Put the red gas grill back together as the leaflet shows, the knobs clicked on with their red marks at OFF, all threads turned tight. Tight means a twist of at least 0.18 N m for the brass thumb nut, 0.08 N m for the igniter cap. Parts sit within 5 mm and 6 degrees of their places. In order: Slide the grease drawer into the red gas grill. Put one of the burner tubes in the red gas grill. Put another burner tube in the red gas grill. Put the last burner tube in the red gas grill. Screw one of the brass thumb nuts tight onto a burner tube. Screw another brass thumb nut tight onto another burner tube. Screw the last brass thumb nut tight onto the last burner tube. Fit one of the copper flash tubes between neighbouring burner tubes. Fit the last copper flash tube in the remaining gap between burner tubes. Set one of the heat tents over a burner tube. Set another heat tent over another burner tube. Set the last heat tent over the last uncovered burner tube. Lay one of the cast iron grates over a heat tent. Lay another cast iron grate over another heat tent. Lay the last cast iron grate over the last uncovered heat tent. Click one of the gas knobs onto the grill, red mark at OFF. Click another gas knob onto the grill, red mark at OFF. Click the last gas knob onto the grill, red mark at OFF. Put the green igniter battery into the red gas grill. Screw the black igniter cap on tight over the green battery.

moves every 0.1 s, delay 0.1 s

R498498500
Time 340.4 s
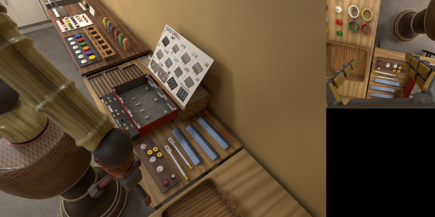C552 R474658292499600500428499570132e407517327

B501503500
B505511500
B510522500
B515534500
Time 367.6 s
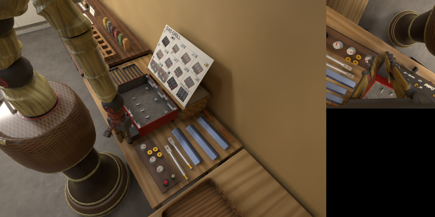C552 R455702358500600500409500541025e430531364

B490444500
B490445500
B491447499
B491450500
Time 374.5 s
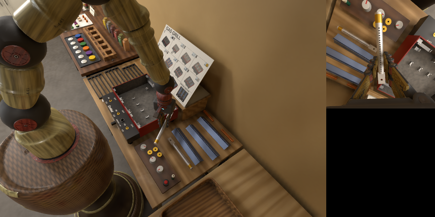C552 R501697383501600499411501545017e460533365

R477501558502529501500
R480513547502524501500
R485522535501519501500
R491527519501514501500
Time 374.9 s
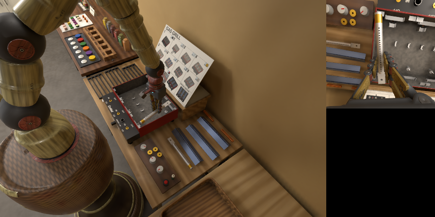C552 R492698405501600499435501576017e454534378

R496523508501509500500
R498514501501505500500
hold
hold
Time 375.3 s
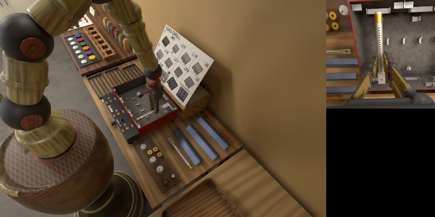C552 R489707410500600499447501585017e457541384

R500498499
hold
hold
hold
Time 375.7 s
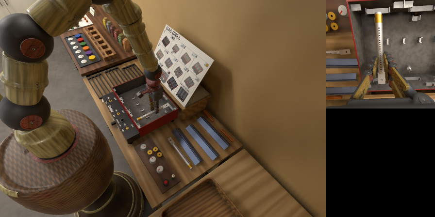C552 R489707410500600500447500585017e457541384

R501498498
hold
hold
hold
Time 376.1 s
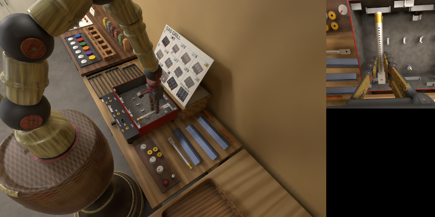C552 R490707410500600499447500585017e457541384

R498501497
R496502495
R496504495
R498504497
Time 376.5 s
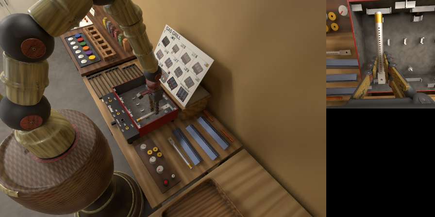C552 R489708409500600500447500585017e458542384

R499508498
R499512499
R498512499
R498510498
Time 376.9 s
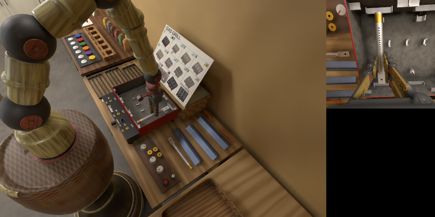C552 R489713409500600499447500585017e459545385

R498505498
R498503498
hold
hold
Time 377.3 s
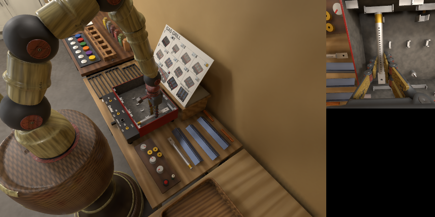C552 R488716408500600499447500585017e460547387

hold
R501499501501499500500
R501500502
R501501501
R500501500
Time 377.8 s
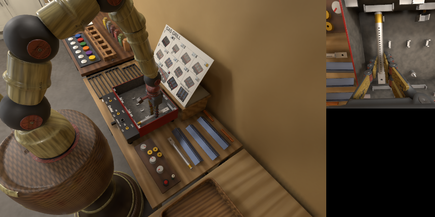C552 R489716409500600500447500585017e461548387

R500504499
R499507499
R499509499
R499507499
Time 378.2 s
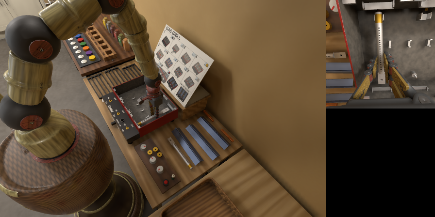C552 R489718409500600500447500585017e462550388

R499504499
R500501499
hold
hold
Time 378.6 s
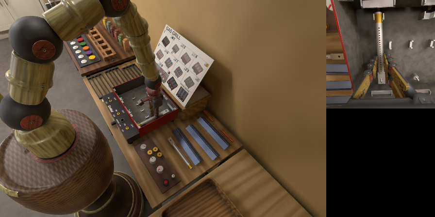C552 R489721409499600500447500585017e463552388

R499500499500500499511
hold
hold
R499500499501500499500
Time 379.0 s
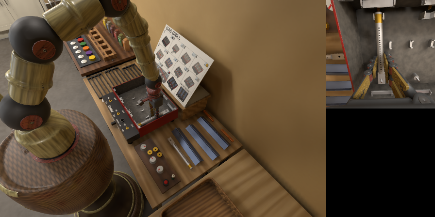C552 R489721409500600499447500585017e463552389

hold
hold
R500498499
hold
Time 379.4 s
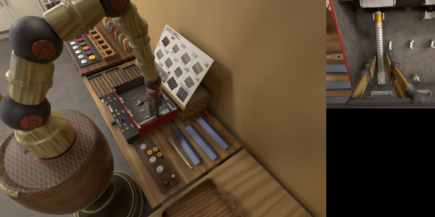C552 R489721409500600500447500585028e463552389

hold
R500487499500499500500
R500474499500497500500
R500459499500491500500
R499453496500484500500
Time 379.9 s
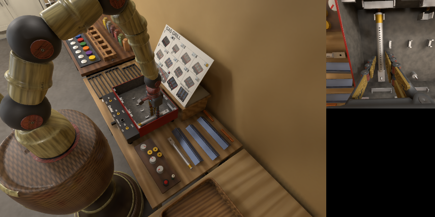C552 R489717409501600500445500584028e461548387

R505455491500480500500
R510465482500479500504
R519479468499475501500
R528488457499470500500
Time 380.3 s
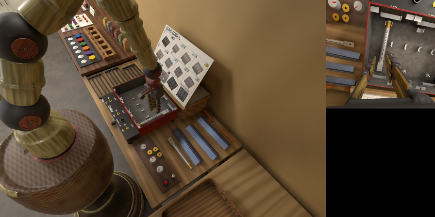C552 R490701406501600501427500568028e455536379

R533499448499464500500
R534506445499461500500
R533513444499459500500
R533518445499459499500
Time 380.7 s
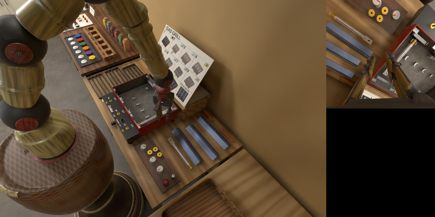C552 R503699388500600501404499528032e461535367

R531524447499461499500
R529530451499464499500
R523534461499470499500
R516536472499476499500
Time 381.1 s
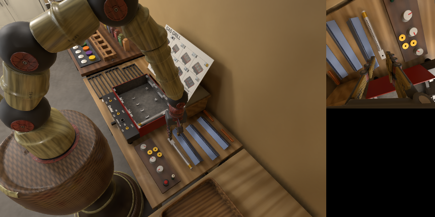C552 R516708368499600501403499475032e474544355

R508532484499483498500
R502525492499489499500
R499514498499494499500
R499504500
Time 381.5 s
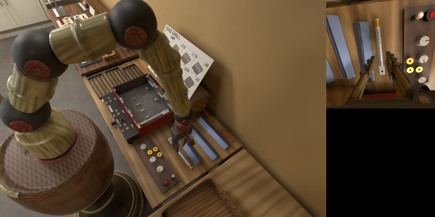C552 R521721359499600501413500450032e482555351

hold
hold
hold
hold
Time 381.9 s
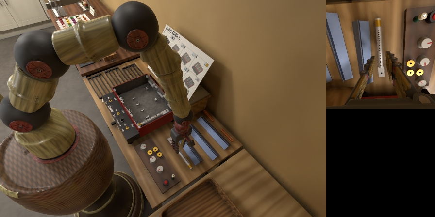C552 R521723359500600500414500449032e483556352

R498498501
hold
hold
hold
R499505501500499500500
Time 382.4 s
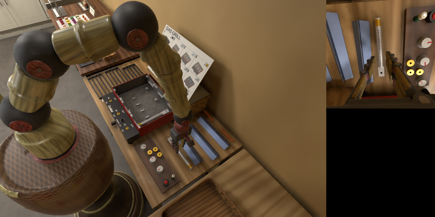C552 R521723360500600500414500449032e483556352

R499511502500498500500
R499516502
R499517501
R498516500
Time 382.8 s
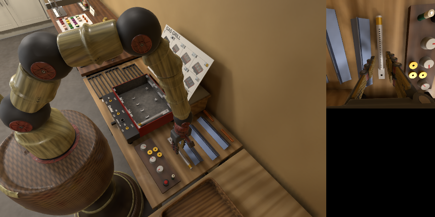C552 R521728360499600500415499447032e484559353

R498512500
R498508500
R499504500501500499477
Re507502503
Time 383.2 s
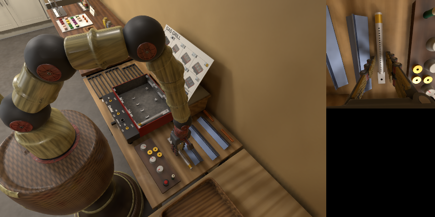C552 R521733360499600500415499447032e487564353

hold
hold
hold
hold
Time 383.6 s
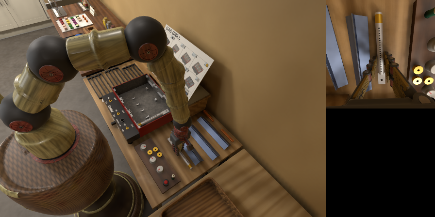C552 R521733360500600501415500447017e488564353

hold
hold
hold
hold
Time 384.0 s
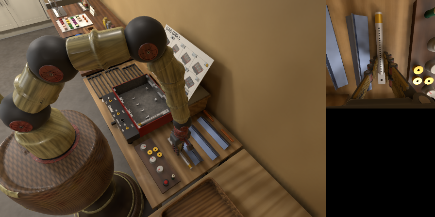C552 R521733360500600501415500447017e488564353

hold
hold
R498488500500502500500
R498476501500505500500
R498459503500511500500
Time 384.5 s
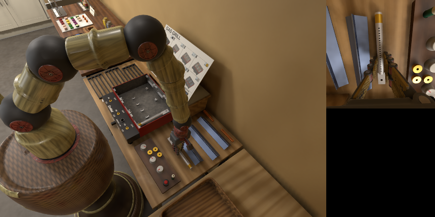C552 R521731360500600501414500449017e487564353

R493448507500515500500
R489441517500520500500
R482442527500523500500
R476450539500525501500
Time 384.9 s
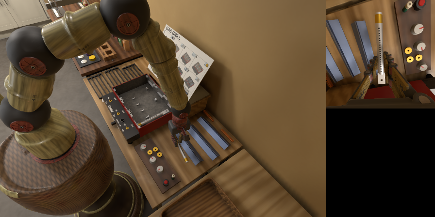C552 R518711365501600501405501469017e478548354

R471460546500526501500
R467470551500527501500
R466477553501528501500
R465482555501529501500
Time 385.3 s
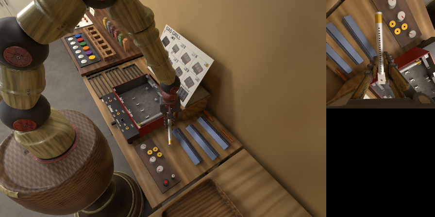C552 R506697383501600499400501505017e463535362

R465485555501529501500
R464487556501528501500
R464490556501528501500
R464494557501528500500
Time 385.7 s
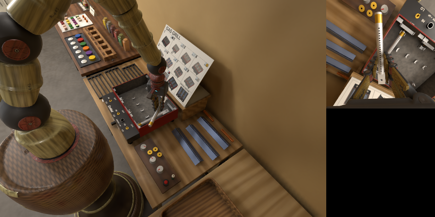C552 R493691404501600499410501543017e452530373

R464499557501527500500
R466509554501524501500
R470519548502522501500
R477531536502518501500
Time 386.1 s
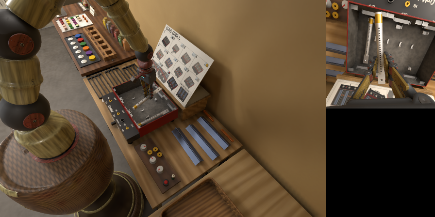C552 R479693426501600498430502572017e444532386

R485536524502515501500
R492534511501511501500
R496527504501508500500
R499515500
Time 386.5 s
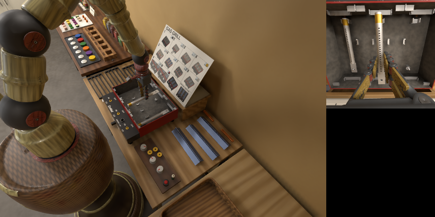C552 R474706435500600499445501584017e444542398

hold
hold
hold
hold
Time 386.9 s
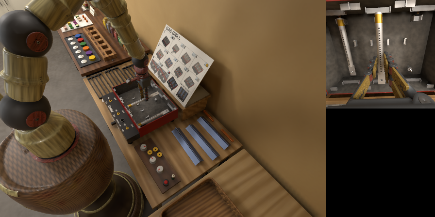C552 R473709435500600500447500585017e445545399

hold
hold
R501498498
hold
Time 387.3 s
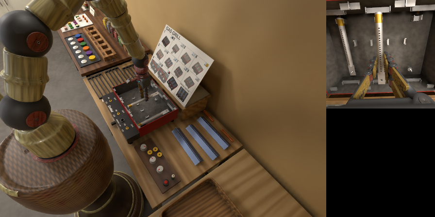C552 R473709435500600500447500585017e445545400

hold
hold
R499500498
R499503497
R499509497
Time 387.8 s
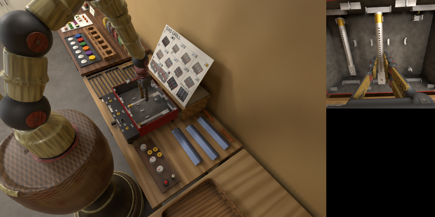C552 R473710435500600500447500585017e446545399

R499512497
R498513497
R498509498
R499506498
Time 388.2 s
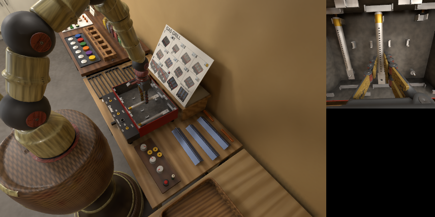C552 R473715434500600500447500585017e447548401

R499502498
R500500498
hold
R500498499
hold
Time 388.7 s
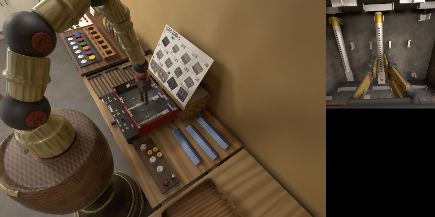C552 R473716434500600500447500585017e448550402

hold
hold
hold
R499498498
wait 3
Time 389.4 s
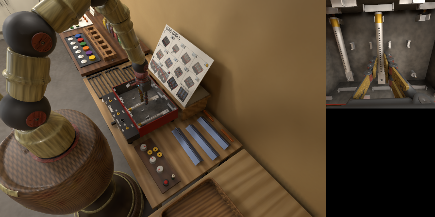C552 R473716434500600500447500585017e447550402

hold
R501500499500500501500
R501504499
R501508499
R500508499
R500506499
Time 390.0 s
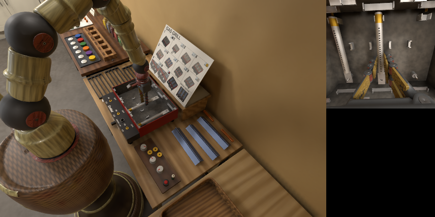C552 R473718434499600500447500585017e448552403

R499503499
R500502499
hold
hold
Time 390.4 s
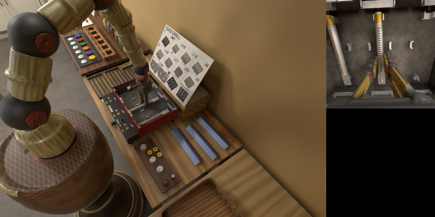C552 R473721435500600500447500585017e449554404

hold
R500499498500500500511
hold
hold
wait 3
